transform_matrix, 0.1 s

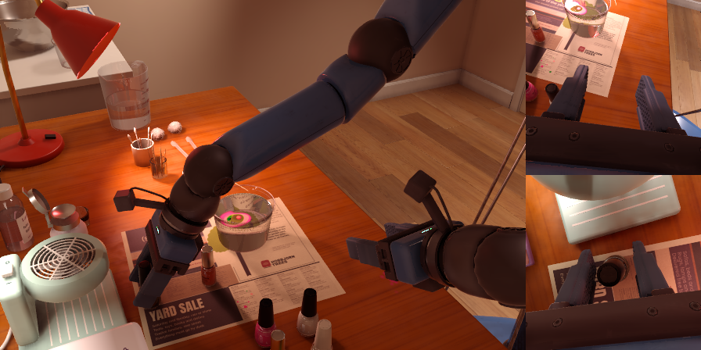R 755 -165 786, 53 -6 -85, -11 -99 0, 44. L 459 3 903, 5 -86 -50, -100 -6 0, 56. Camera 827 424 1362, -36 -76 -55, -91 42 0
right matrix: 0.843 -0.112 0.525 0.755 -0.094 -0.994 -0.061 -0.165 0.529 0.002 -0.849 0.786; gripper: 0.044
left matrix: 0.030 -0.998 0.053 0.459 -0.500 -0.061 -0.864 0.003 0.865 -0.001 -0.501 0.903; gripper: 0.056

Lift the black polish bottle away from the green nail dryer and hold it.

right matrix: 0.843 -0.112 0.526 0.755 -0.094 -0.994 -0.061 -0.165 0.529 0.002 -0.848 0.786; gripper: 0.024
left matrix: 0.029 -0.998 0.054 0.458 -0.500 -0.061 -0.864 0.003 0.865 -0.002 -0.501 0.903
